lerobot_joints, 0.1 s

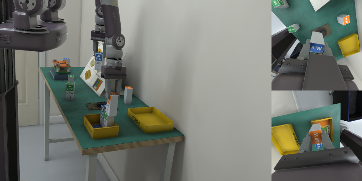R joints -2 24 56 86 -34 13 -78, 393 -208 978, 4 -13 -99, -93 -37 1, 32. L joints -5 14 33 125 0 7 75, 311 165 1070, 1 0 -100, 94 -33 1, 41. Torso joints 896. Base. Camera 387 -1313 1367, 8 95 -31, 99 -6 10
{"right_j1.pos": -1.7, "right_j2.pos": 24.2, "right_j3.pos": 56.2, "right_j4.pos": 86.4, "right_j5.pos": -33.6, "right_j6.pos": 13.3, "right_j7.pos": -77.5, "right_grip.pos": 34, "left_j1.pos": -5.3, "left_j2.pos": 13.6, "left_j3.pos": 33.0, "left_j4.pos": 125.5, "left_j5.pos": 0.4, "left_j6.pos": 7.2, "left_j7.pos": 75.5, "left_grip.pos": 44, "t1.pos": 895.5, "forward.pos": 0.0, "left.pos": 0.0, "turn_left.pos": 0.0}

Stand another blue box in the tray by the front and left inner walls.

{"right_j1.pos": -1.7, "right_j2.pos": 28.2, "right_j3.pos": 60.9, "right_j4.pos": 79.3, "right_j5.pos": -38.1, "right_j6.pos": 11.9, "right_j7.pos": -72.8, "right_grip.pos": 32, "left_j1.pos": -5.3, "left_j2.pos": 13.6, "left_j3.pos": 33.0, "left_j4.pos": 125.5, "left_j5.pos": 0.4, "left_j6.pos": 7.3, "left_j7.pos": 75.5, "left_grip.pos": 41, "t1.pos": 895.5, "forward.pos": 0.0, "left.pos": -0.1, "turn_left.pos": 0.0}
